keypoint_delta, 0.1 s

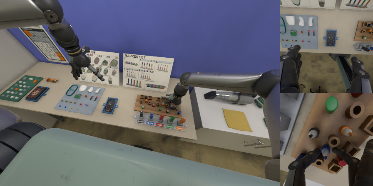R 258 678 356, 1 100 0, -43 0 90, 30, tips 0 -25 145, 23 101 131, 0 23 147, -23 102 129. L -287 379 388, 0 100 0, 98 0 -21, 126, tips 0 76 145, 23 -74 147, 0 -74 147, -23 -74 147. Base. Camera 708, 0 81 58, 100 0 0

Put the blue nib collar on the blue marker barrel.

R500500500497500507504500492t500504500i500502499m500494500r500500501 L500500500 B500500500
